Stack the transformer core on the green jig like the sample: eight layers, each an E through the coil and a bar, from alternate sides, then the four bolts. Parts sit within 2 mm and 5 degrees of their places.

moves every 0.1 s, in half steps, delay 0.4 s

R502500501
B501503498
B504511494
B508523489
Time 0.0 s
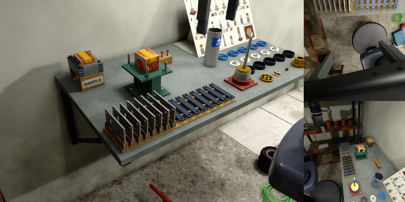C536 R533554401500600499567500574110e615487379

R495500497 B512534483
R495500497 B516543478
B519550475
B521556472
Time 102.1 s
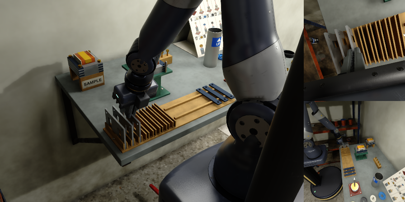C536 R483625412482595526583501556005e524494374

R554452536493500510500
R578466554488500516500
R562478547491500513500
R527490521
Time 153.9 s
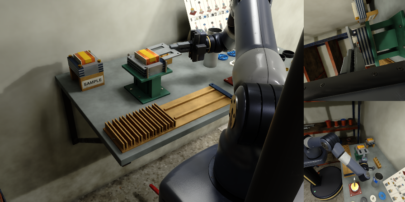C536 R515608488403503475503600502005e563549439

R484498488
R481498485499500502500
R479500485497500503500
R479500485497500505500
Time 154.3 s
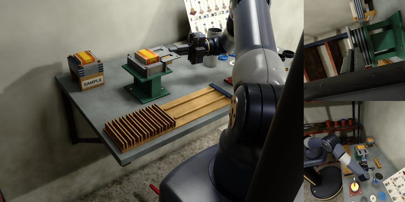C536 R515610487403502475502600501005e563551440

R484498488
hold
hold
hold
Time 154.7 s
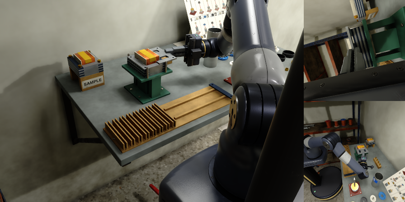C536 R510610484403500475500600500005e561550440

R499498498500500500510
R499498498500502500508
hold
R499498498501500502500
R507498504
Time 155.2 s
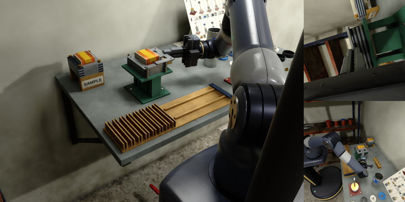C536 R509610483403499475499600499005e559549440

R522500512
R523494516
R507484517
R490482507501500498500
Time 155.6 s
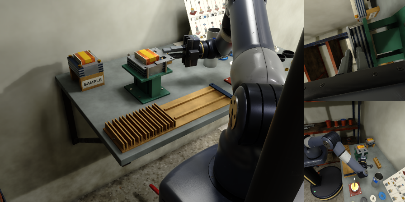C536 R509610484403499475499600500013e559549440

R476490490
R469496480
R466500477
R471498479
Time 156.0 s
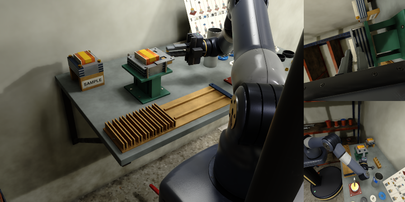C536 R512609487403499475499600500013e561551440

R481498485
R489498491
hold
hold
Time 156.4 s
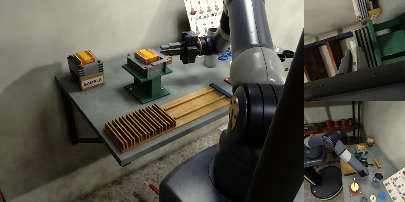C536 R506608484403500475500600500013e558547439

hold
hold
R499498496
R498498494
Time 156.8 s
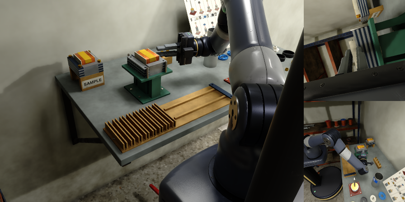C536 R503608482403500475500600500013e556546439

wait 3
R519488494503500497500
R540480495507500490500
R543476496513500480500
R533480492519500472517
R525488478522498467500
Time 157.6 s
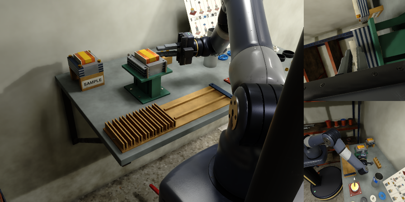C536 R503608482403500475500600500013e556545439

R523496466521496465500
R522504454519494465500
R522510448517494466500
R524512445517494466500
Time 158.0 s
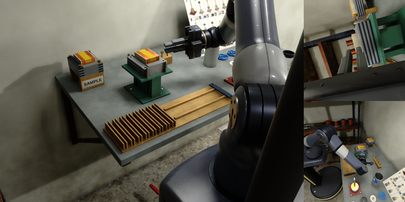C536 R511604481404515476514599509016e560536434

R524512445518492463500
R524510447517492464500
R527512448517494466500
R535516456517494466500
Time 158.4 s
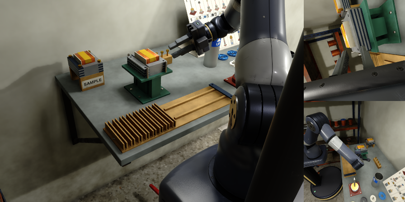C536 R516605473412543477537590524030e559521424

R544522464517494464500
R558528477515494464500
R569534488514494463500
R578538496512496463500
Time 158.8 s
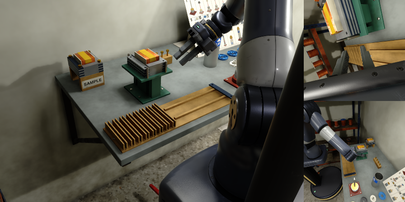C536 R521607461428567481558573537030e557509412

R586542502512496463500
R591544505514496463500
R589544505514496463500
R588542503512498463500
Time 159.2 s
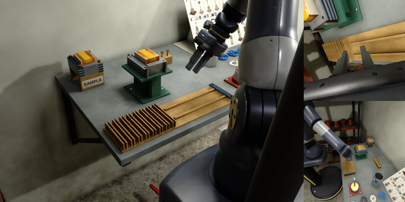C536 R533613456449585487572550547030e556503404

R584540503512498463500
R568532503510498470500
R547520503506498479500
R525510501
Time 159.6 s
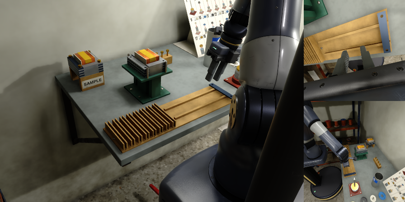C536 R552623457475597495581524553030e558502404

R506504500501500496500
R500500500
hold
R501500498500500500495
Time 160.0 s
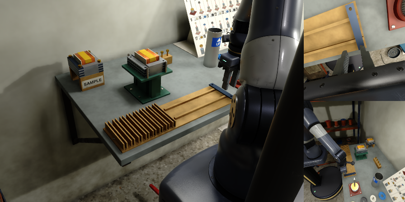C536 R567630457496600501583502556030e560504405

R505512496
R509524495
R512534497
R513536496
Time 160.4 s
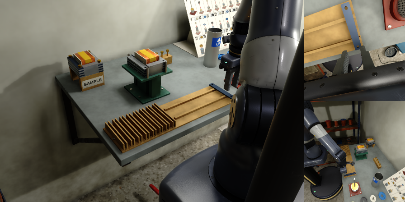C536 R568630457498600502583501556030e560504406

R508530498
R502520499
hold
R500502500
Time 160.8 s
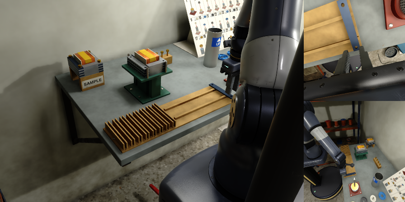C536 R570635457498600502583501556025e561506408

R500500500502500499475
hold
R499498498
hold
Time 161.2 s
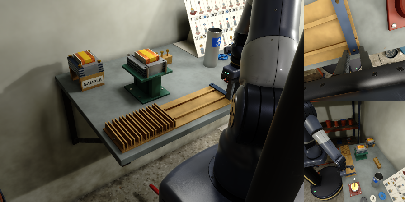C536 R571640457498600502583501556025e563509412

R499494498
R497476497
R490454493
R467436480
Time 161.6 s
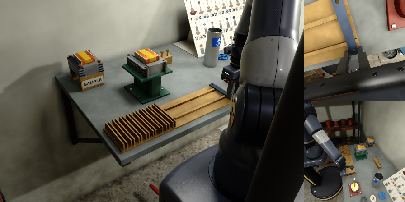C536 R571640457498600502583500556018e563509412

R445428468
R435426463
R431424462
R431424462
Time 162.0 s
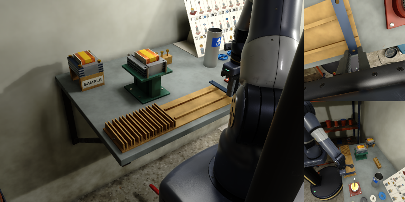C536 R570635456498600502583500556018e561506408

R433426463
R428430467
R419438474
R409452487501500502500
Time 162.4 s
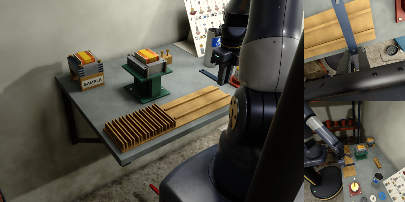C536 R556619449499600503583500556018e553496392

R401470502
R396486516
R394498523
R393504527
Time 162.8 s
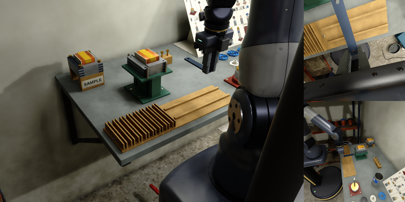C536 R541604442499600502583500556018e548490376

R396506528
R401512533
R411518536
R437524535
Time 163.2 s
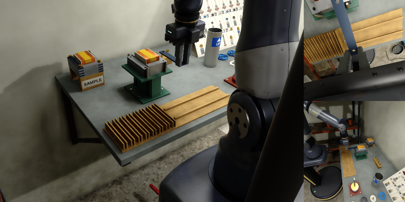C536 R519600444499600503583500556018e542491378

R465526531
R489516518
hold
R502498499
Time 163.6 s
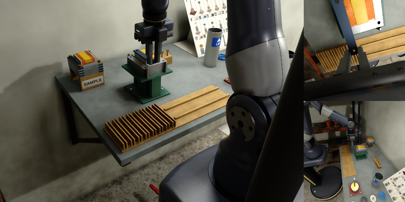C536 R497603451499600502583500556018e532496388

hold
hold
hold
R504498501
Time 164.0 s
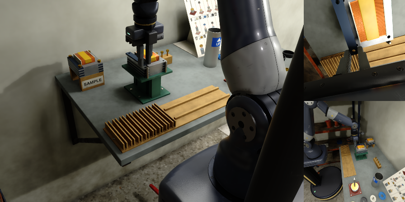C536 R492607455498600502583500556018e528499393

hold
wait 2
R501506504
R502512508
R504514507498500499500
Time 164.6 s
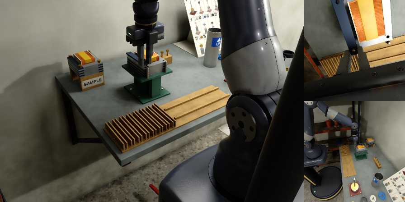C536 R493606455498600502583500556018e528499393

R503512503495500497500
R502506501
R504500501498500501510
R504500499498500501505
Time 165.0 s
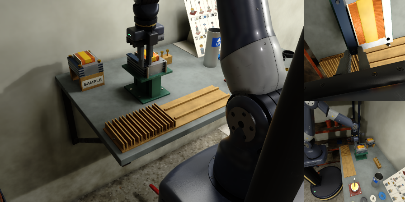C536 R493608456498600502583500556018e528500394

hold
hold
hold
hold
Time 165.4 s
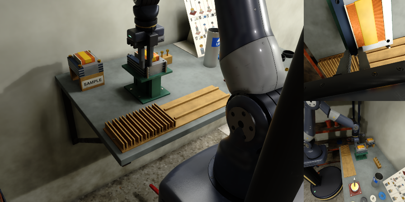C536 R493610457499600500583501556018e527501396

R502498499
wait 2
R501488498
R503476497500500500540
R507462502500500500540
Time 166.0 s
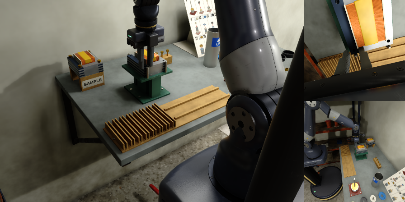C536 R493610457499600499583501556023e527501396

R509458510500500500540
R506472527500500500540
R502488543500500500540
R502500549500500500540
R501502548500500500540
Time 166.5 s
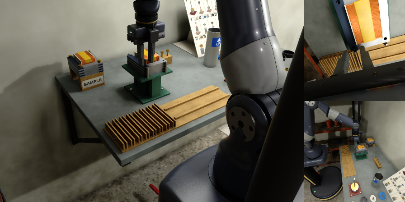C536 R494605457499600499583501556032e528500394

R500502542500500500540
R500500537502500499533
R502500522
hold
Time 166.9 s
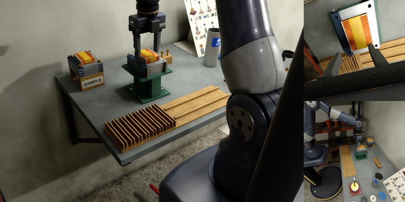C536 R495602465499600499583501556068e528502398

hold
hold
R499498498
hold
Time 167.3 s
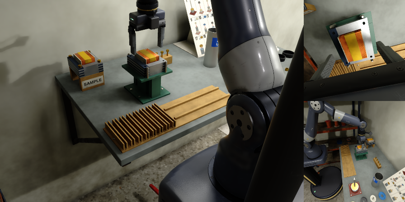C536 R494602473500600500583501556104e527506404

R499498498
R499498498
hold
hold
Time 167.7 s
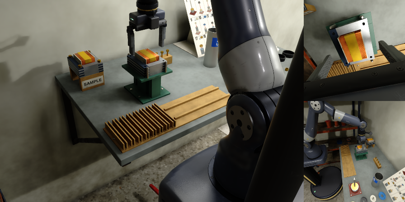C536 R494602473499600500583500556110e527506404

hold
R501524498
R501548498498500501500
R500558500
R501550502
